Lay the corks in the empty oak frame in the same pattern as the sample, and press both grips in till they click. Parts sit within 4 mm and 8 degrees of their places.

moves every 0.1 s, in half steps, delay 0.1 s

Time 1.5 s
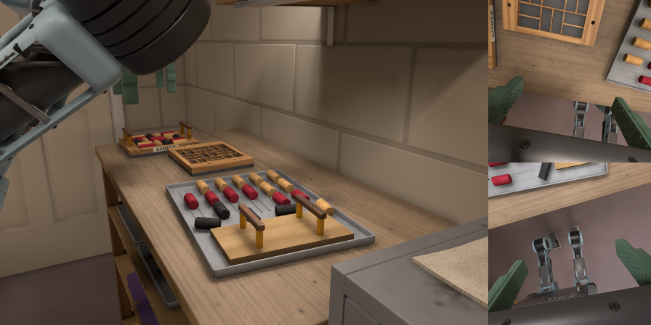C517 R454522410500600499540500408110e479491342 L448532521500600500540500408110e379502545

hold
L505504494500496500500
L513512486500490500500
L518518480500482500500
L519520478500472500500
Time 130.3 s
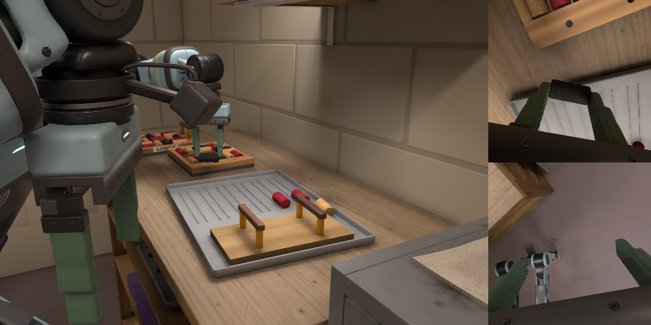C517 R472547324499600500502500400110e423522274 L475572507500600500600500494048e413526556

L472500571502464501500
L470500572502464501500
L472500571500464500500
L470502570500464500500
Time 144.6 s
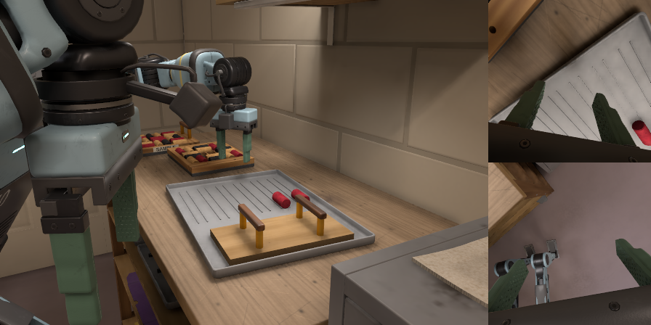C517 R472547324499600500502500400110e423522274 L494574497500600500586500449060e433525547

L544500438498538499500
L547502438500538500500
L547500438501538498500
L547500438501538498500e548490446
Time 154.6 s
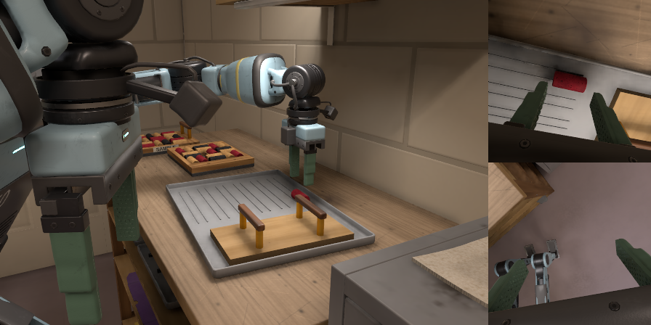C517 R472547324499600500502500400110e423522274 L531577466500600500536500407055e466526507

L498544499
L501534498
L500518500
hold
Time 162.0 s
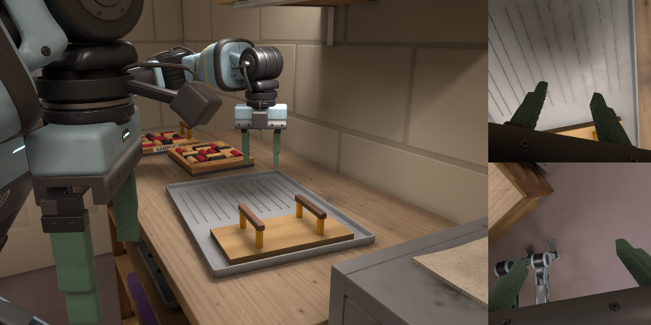C517 R472547324499600500502500400110e423521274 L510568467500600500600500492054e457520522

L549500404500464500500
L549502404501464498500
L550502406500464497500
L547504413500470497500
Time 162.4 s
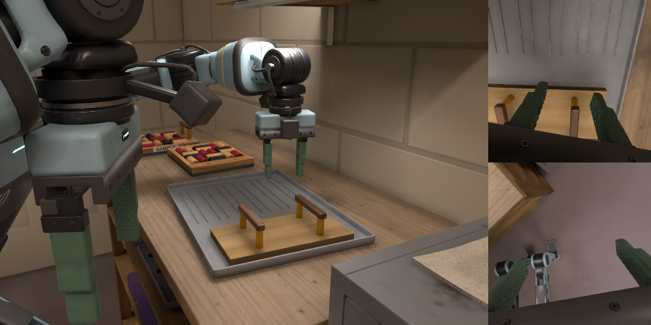C517 R472547324499600500502500400110e423521274 L522568443499600500597500523054e469519494

L540506423500480500500
L531510443500488500500
L521512464
L513508482
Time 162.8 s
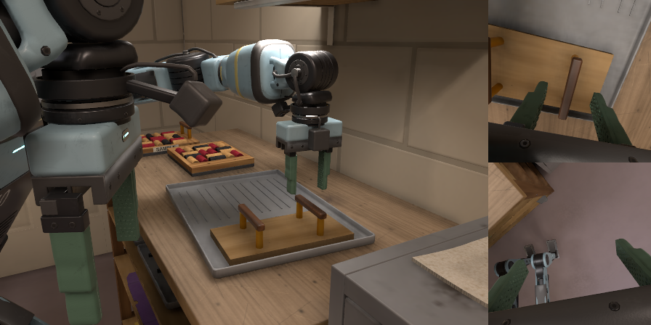C517 R472547324499600500502500400110e423521274 L530569428499600500593501536054e471521476

L505504493
L501502498
hold
hold
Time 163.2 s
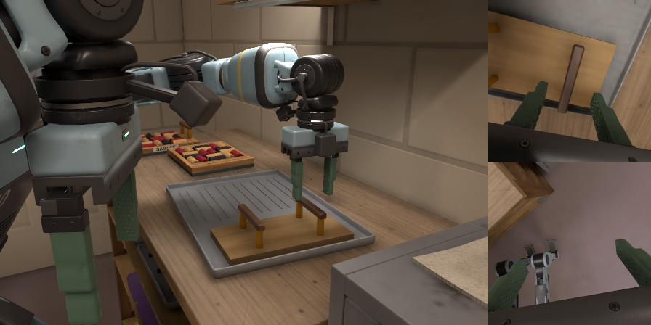C517 R472547324499600500502500400110e423521274 L531570426500600500593500536054e471521474

L498512503500500500482
L495524507
L495534507500502500500
L497534505
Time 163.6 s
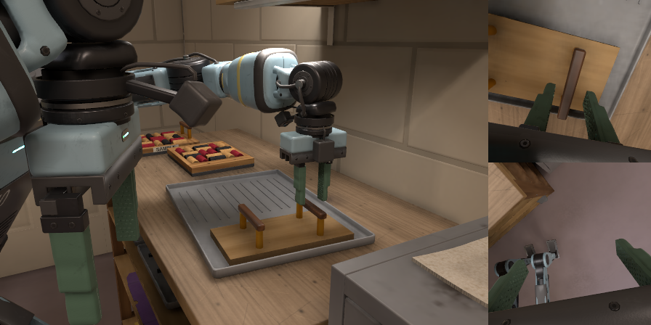C517 R472547324499600500502500400110e423521274 L530575427500600500593500536036e471523477

L499528502
L500520500
L500510500
hold
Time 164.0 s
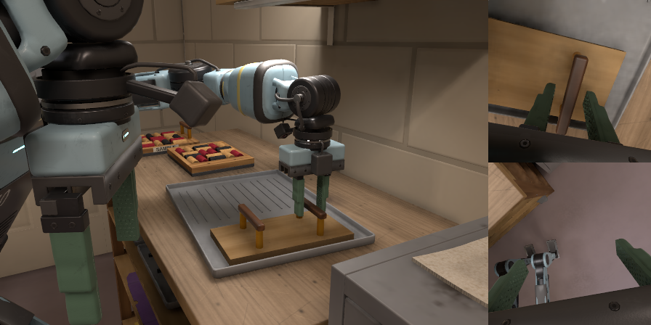C517 R472547324499600500502500400110e423521274 L530579428500600500594500535036e472526478

hold
L500500500500500500464
hold
hold
hold
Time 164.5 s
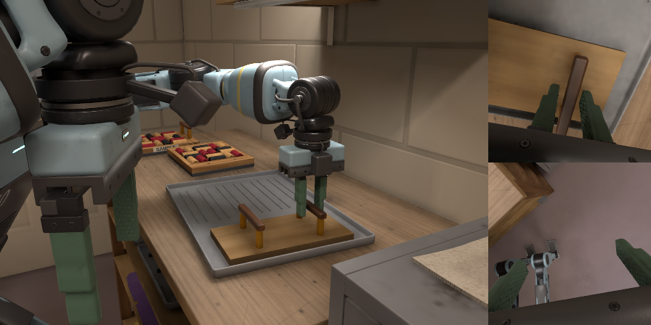C517 R472547324499600500502500400110e423521274 L530579428500600500594500535019e472526478

hold
hold
L500496500
L499478502
L495458507
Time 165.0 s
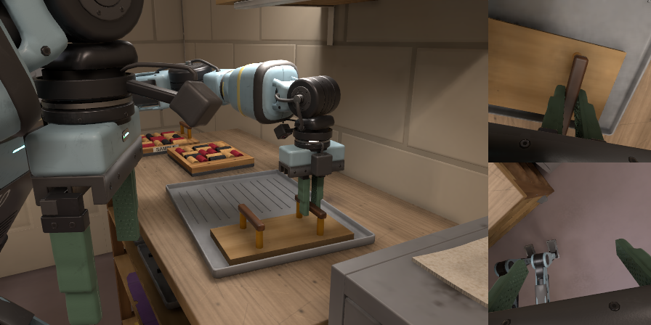C517 R472547324499600500502500400110e423521274 L530578428500600500594500535013e472525478

L485450531500504500500
L471450561500510500500
L461462583500518500500
L455480593500526500500e473482613
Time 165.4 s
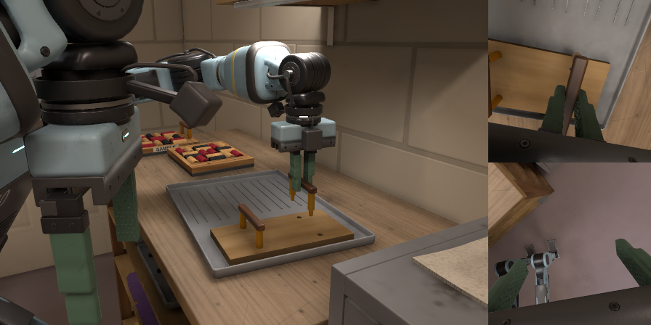C517 R472547324499600500502500400110e423521274 L525568439501600500596499528013e469519492

Re503506500 L452492598499530502500e465490610
L452498598499532502500
L452502598502532501500
L452498598502532501500
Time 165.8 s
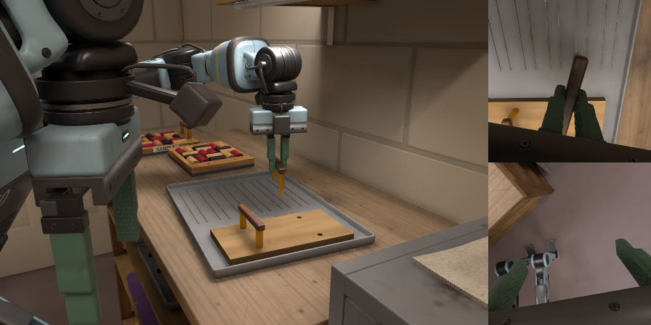C517 R472547324499600500502500400110e423522274 L515567460501600500600499505013e461519516

L452498598502530501500
L452500598500530500500
L452500598499532502500
L453500597500532503500e434506568
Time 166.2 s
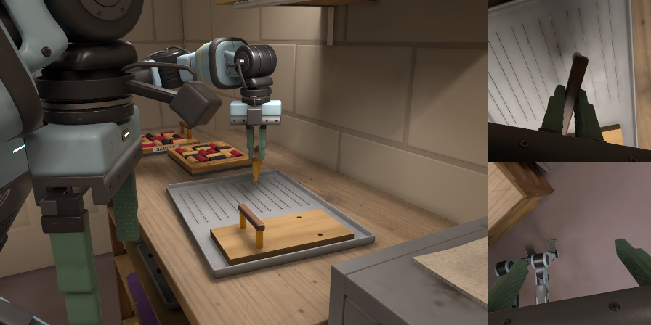C517 R472547324499600500502500400110e423522274 L504567481501600500598499482013e448521534

L453500597502530501500e429506565
L453500597500530500500e424510561
L453498597500530500500
L455498598500530500500
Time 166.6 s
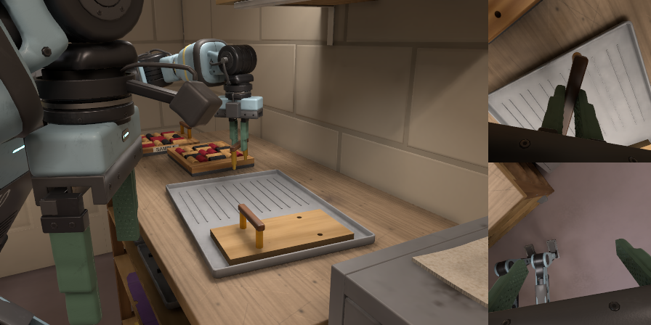C517 R472547324499600500502500400110e423522274 L495567500500600500593500463013e436522544

L455498598502530501500
L452500598502532501500
L453500597500532500500
L452500598500532500500
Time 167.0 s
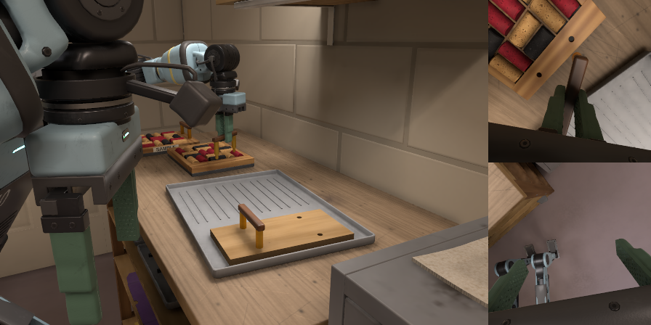C517 R472547324499600500502500400110e423522274 L484567523500600499580500440013e415527556

L452500598502530501500
L453500597502530501500
L455498598500532500500
L455498598501532498500
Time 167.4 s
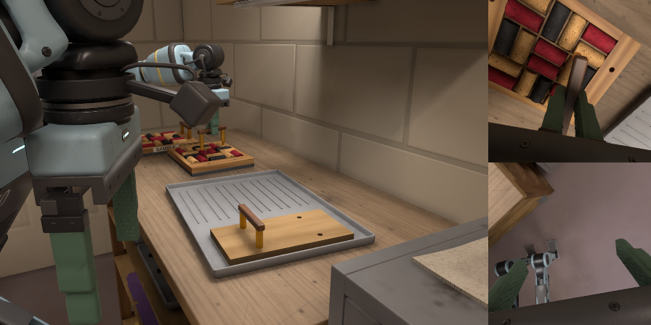C517 R472547324499600500502500400110e423522274 L473567545500600499564499423013e400530559

L452500598503530500500
L454502592502528501500
L461504583502522501500
L467506570500514500500
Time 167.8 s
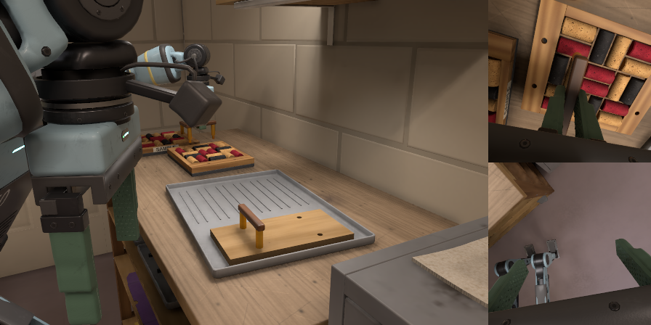C517 R472547324499600500502500400110e423522274 L463567565500600500547500412013e389532560

L477508550
L485510531502502501500
L493508513e494506501
Le497506500
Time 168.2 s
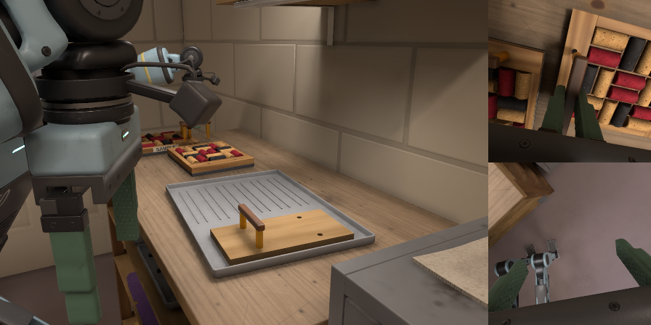C517 R472547324499600500502500400110e423522274 L460569572500600500545500410013e386533560

hold
L500498500
hold
L500504500
L501508498
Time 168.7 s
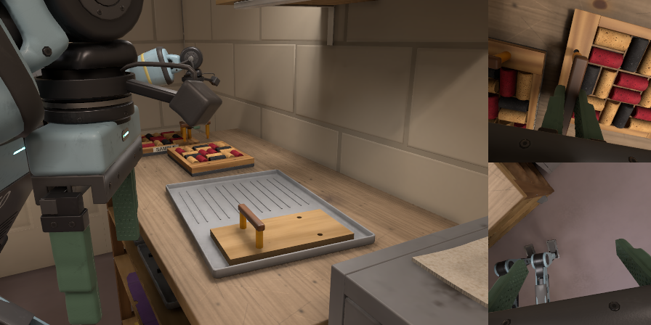C517 R472547324499600500502500400110e423522274 L460569572500600500545500410013e386533560

L498512499
L498512499
L500510500
L501510498
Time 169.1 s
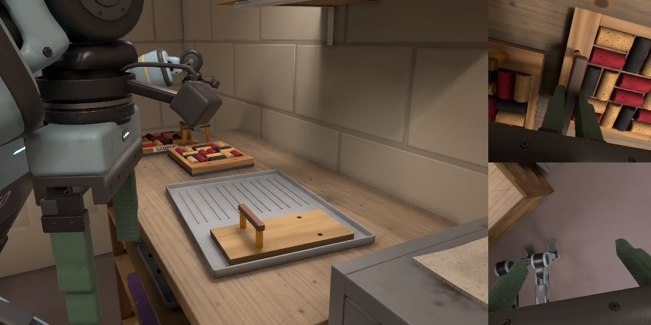C517 R472547324499600500502500400110e423522274 L460572572500600500545500411013e385533560

L500510500
L500512500
L500512500
L500510500
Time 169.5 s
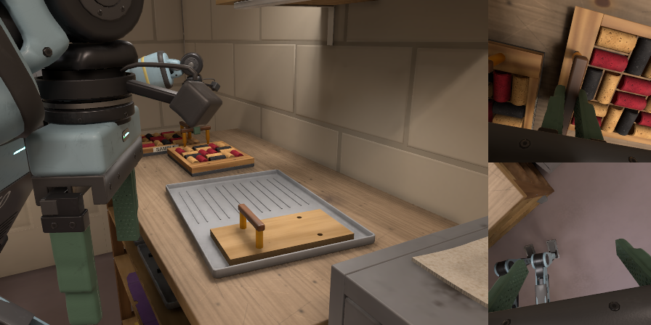C517 R472547324499600500502500400110e423522274 L460574572500600500545500411013e385533560

L500500500
hold
hold
hold
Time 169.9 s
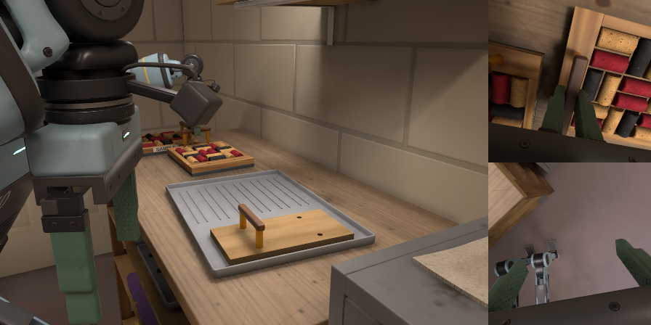C517 R472547324499600500502500400110e423522274 L460575572500600500545500411013e385533560

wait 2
L498486499
L498474499500500497500
L498474499
L498482499
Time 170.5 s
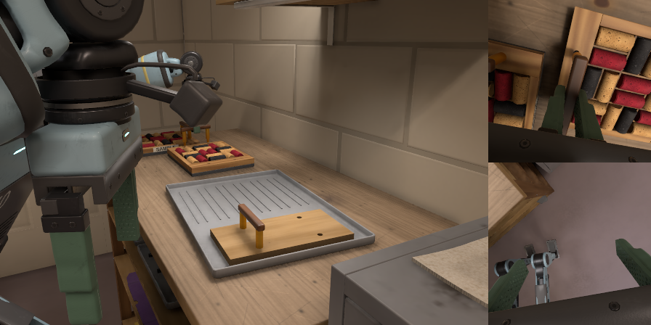C517 R472547324499600500502500400110e423522274 L460572572500600500545500411013e385533560

L500490500
L500496500
hold
hold
L500502500
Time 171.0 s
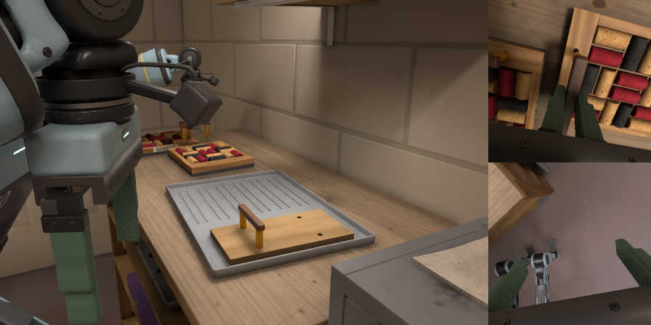C517 R472547324499600500502500400110e423522274 L459570572501600500545500411013e385533560

L502506501
L502510501
L502512501
L500512500
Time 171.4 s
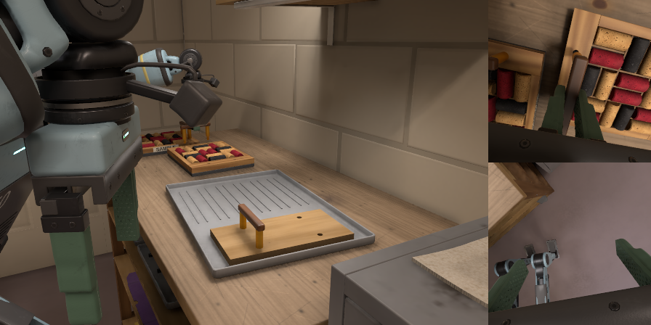C517 R472547324499600500502500400110e423522274 L460571572501600500545499411013e385533560

L500510500
L500510500
L500512500
L500512500500502500500
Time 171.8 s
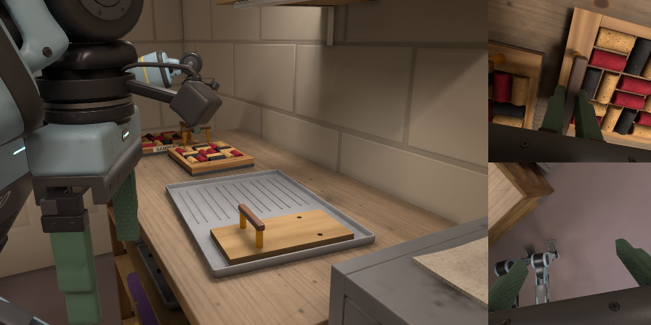C517 R472547324499600500502500400110e423522274 L460574572501600500545500411013e385533560

L500510500
L500510500500500500500
hold
L500502500
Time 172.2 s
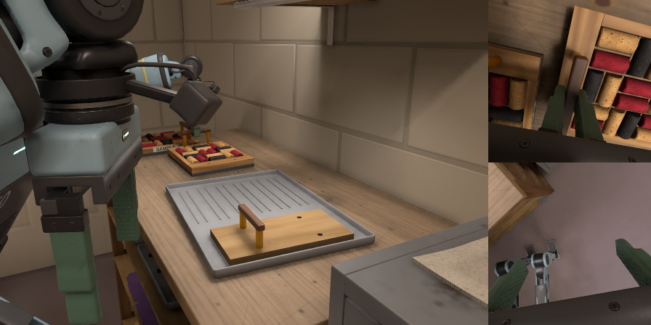C517 R472547324499600500502500400110e423522274 L460576572501600500544500410013e384533560

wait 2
L500504500
L500510500
L500514500
L500516500
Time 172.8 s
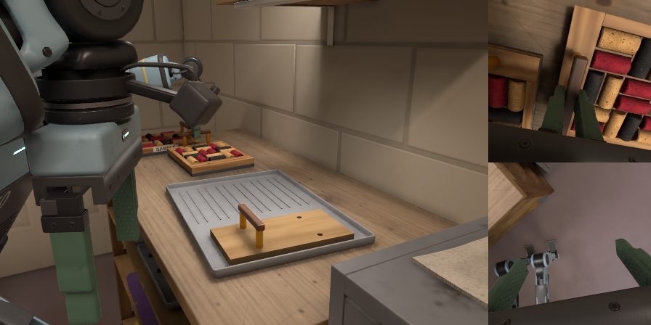C517 R472547324499600500502500400110e423522274 L460577572501600500544500410013e384533560

L500520500
L500524500
L498524499
L498524499
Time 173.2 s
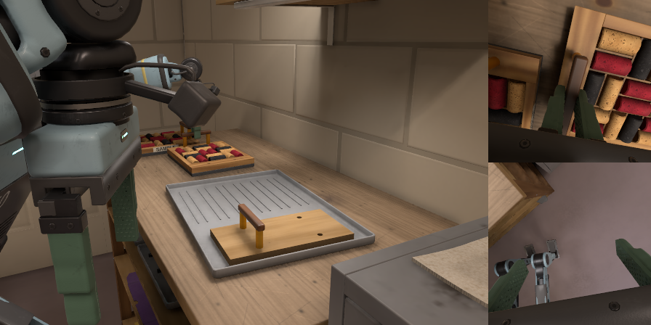C517 R472547324499600500502500400110e423522274 L460577572501600500544500410013e384533560

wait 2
L498516499
L498508499
L498502499
L498496499
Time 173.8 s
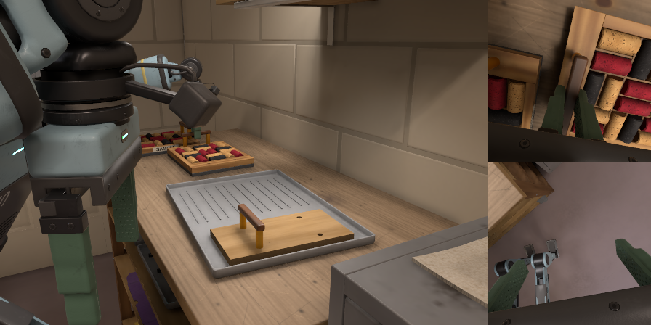C517 R472547324499600500502500400110e423522274 L460577572501600500544500410013e384533560

L498494499
hold
hold
L498498499500500500500
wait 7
L500500500500500500527
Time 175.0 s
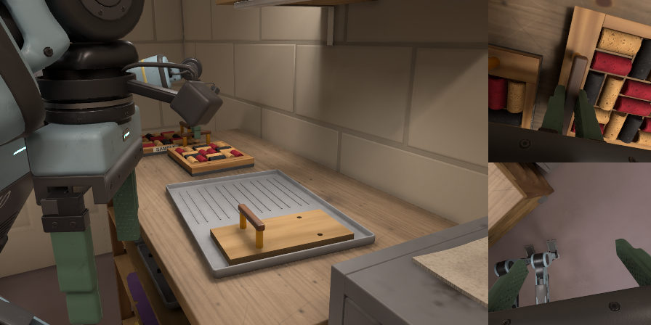C517 R472547325499600500502500400110e423522274 L460577572501600500544500410013e384533560

hold
hold
L500500500
L500494500
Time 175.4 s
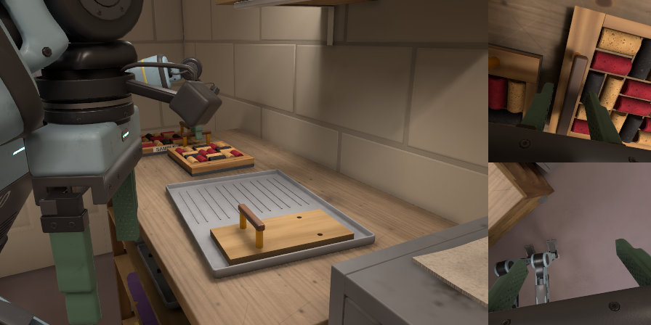C517 R472547324499600500502500400110e423522274 L460577572501600500544500410040e384533560

L498474499499500502500
L500454493
L510442465499496502500
L519444435500492500500
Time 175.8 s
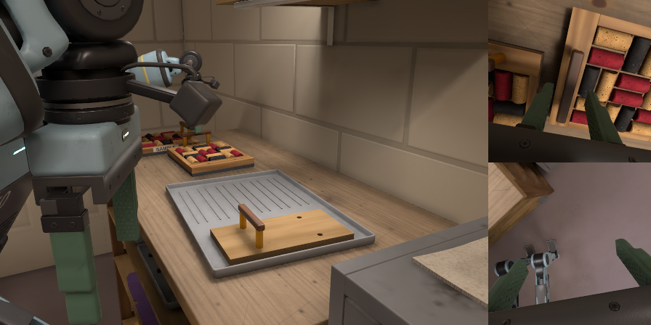C517 R472547325499600500502500400110e423522274 L460569569501600500545499411040e386533560

L526460413500484500500
L528480399499474502500
L530494393499470502500
L529498391500470500500
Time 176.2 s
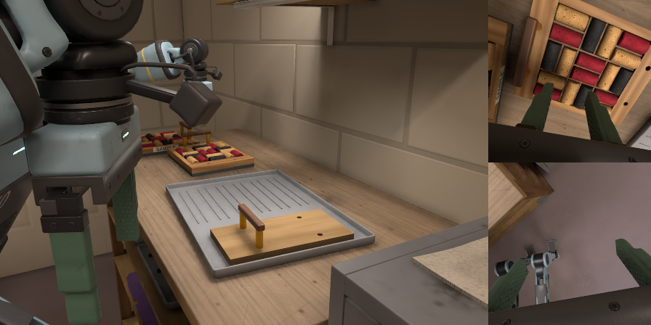C517 R472547324499600500502500400110e423522274 L466563548500600500559500420040e394532560

L530500393500468500500
L531500392497468500500
Re499500502 L530500393497468500500e563488488
L528500392498468499500
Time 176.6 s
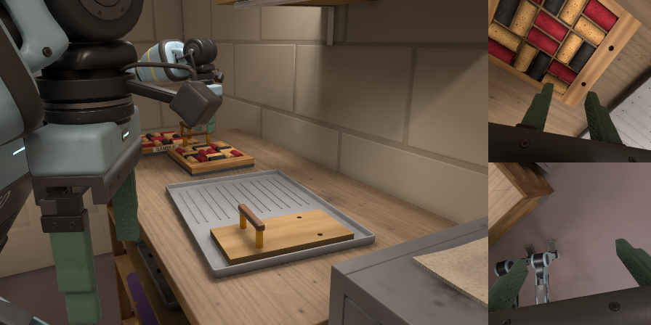C517 R472547324499600500502500400110e423522274 L473563525500600500576500435040e407530558

L528498392500468500500
L529502391499468502500
L531502392497468500500
L530500393498468499500
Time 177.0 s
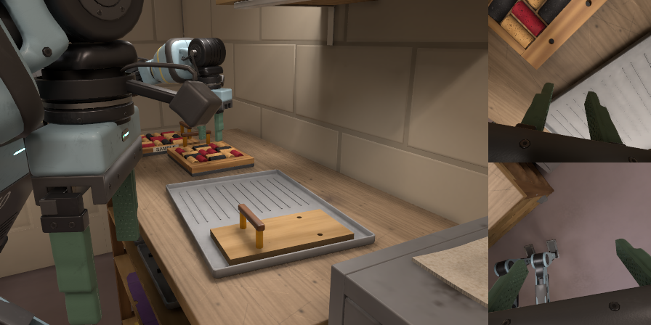C517 R472547324499600500502500400110e423522274 L478563505500600501588500453040e420528554

L530500393500468500500e583482453
L528500395500468500500
L530500393498468499500
L531502392498468499500
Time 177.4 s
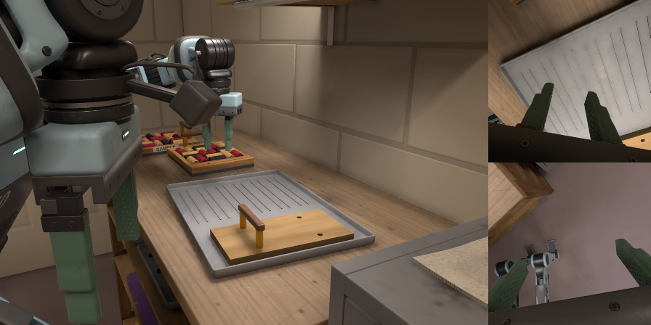C517 R472547324499600500502500400110e423522274 L485563482500600501597500475040e438525544

L530500393500468500500
L530500393500468500500
Re500502500 L528500395500468500500e559484417
L530500393498468499500e553484415
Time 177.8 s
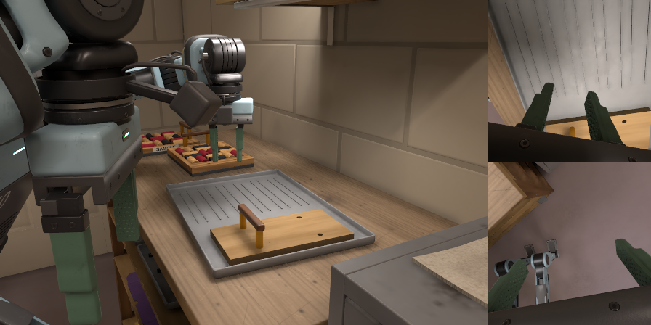C517 R472547324499600500502500400110e423522274 L492563455500600501600500502040e458522522

L530500393498470499500e549484407
L530500393500470500500
L528504395500468500500
L527510397498470499500
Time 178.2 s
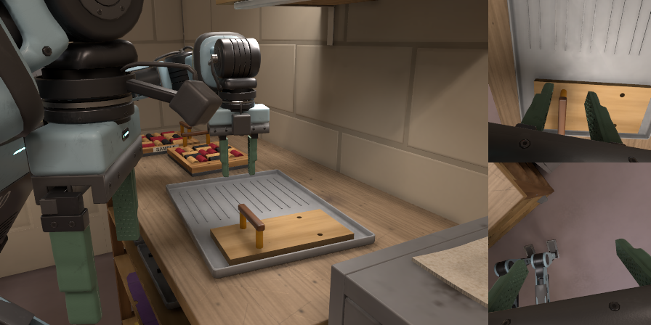C517 R472547324499600500502500400110e423522274 L498563435500600501598500522040e465520507

L524518411498480499500
L520526431498488499500
L513528458
L507526480500498500500
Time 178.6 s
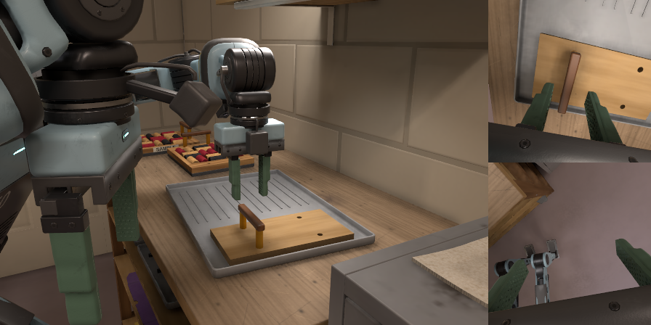C517 R472547324499600500502500400110e423522274 L502567417500600500593500536040e470521488

L502516494
hold
hold
L500500500498500499496
L498510503
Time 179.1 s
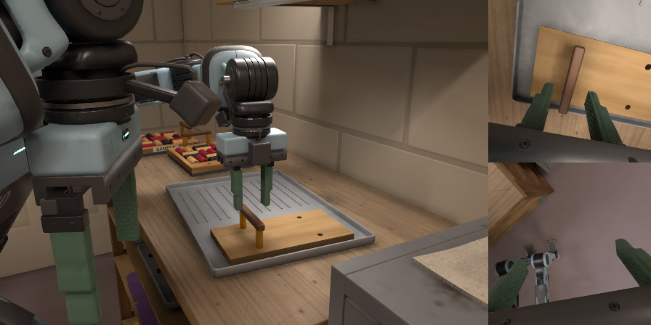C517 R472547324499600500502500400110e423522274 L503570416500600500593500536040e471523486

L497524508500502500500
L497534508
L497534505
L498528503
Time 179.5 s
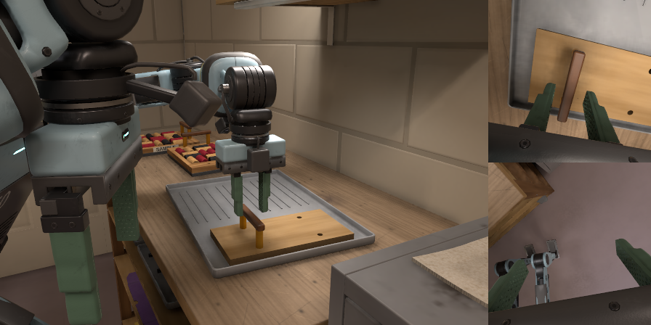C517 R472547324499600500502500400110e423522274 L502575417500600500594500535036e471525487

L500520500
L500512500
hold
hold
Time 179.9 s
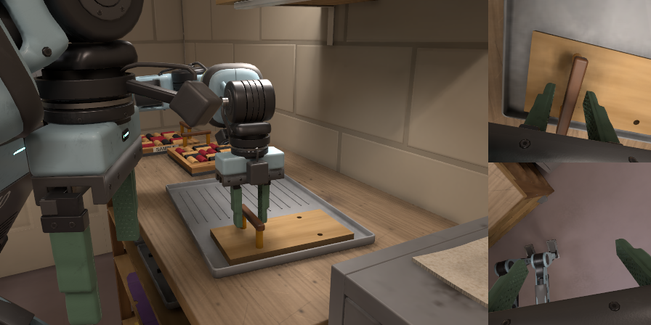C517 R472547324499600500502500400110e423522274 L502579417500600500594500535036e471528488

hold
L500500500500500500464
hold
hold
hold
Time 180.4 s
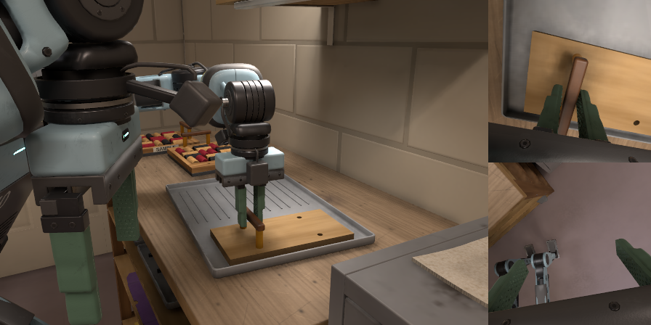C517 R472547324499600500502500400110e423522274 L502579417500600500594500535013e471528488

hold
hold
L500488500
L499466502
L496450519500506500500
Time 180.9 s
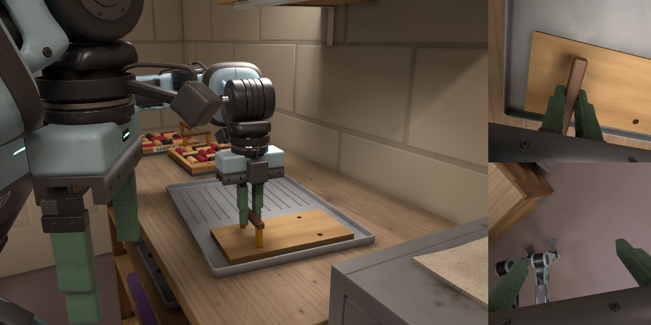C517 R472547324499600500502500400110e423522274 L502577418500600500594500535013e471527488

L492448553500514500500
L487458580500522500500
L484474587500532500500
L485488590500538500500e471496585
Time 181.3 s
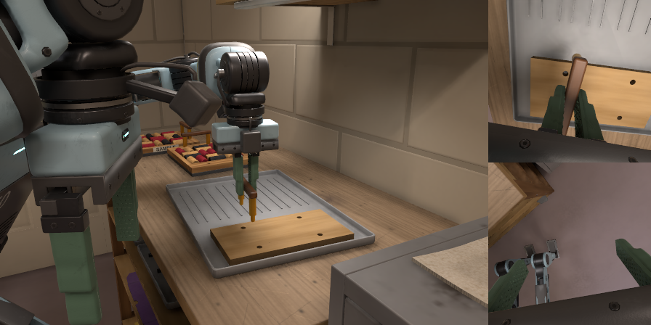C517 R472547325499600500502500400110e423522274 L499567432500600500598500519013e468523502

L484494592500538500500e467500584
L484498592500538500500e464502578
Re502500501 L483500589502538501500
L484500592502538501500
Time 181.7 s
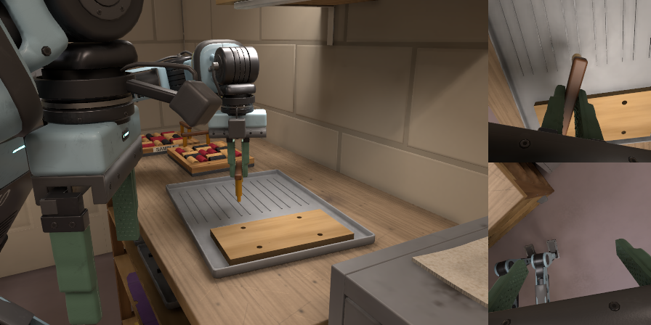C517 R472547324499600500502500400110e423522274 L496567452501600500600499490013e460523519

L483502593500538500500
L484498592500538500500
L485500590500538500500
L485500590500538500500e445502556
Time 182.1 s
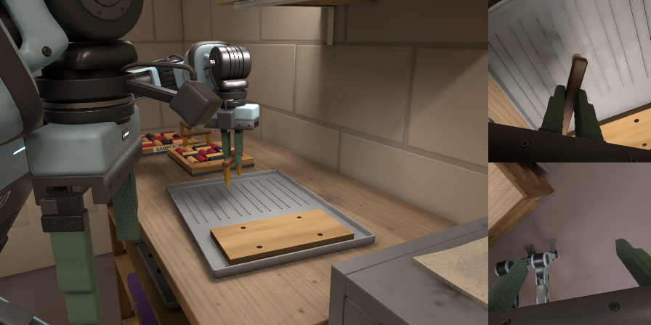C517 R472547324499600500502500400110e423522274 L492567472501600500593499462013e449527534

L484500592502538501500
L484498592503540500500
L484500592501540498500
L484498592500538500500
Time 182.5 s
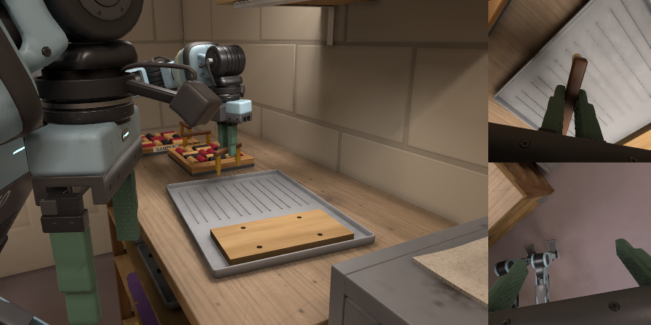C517 R472547324499600500502500400110e423522274 L489567492501600500578499437013e435528546

L485498590500538500500
L484500592500538500500
L484502592502538501500
L486502586503536500500
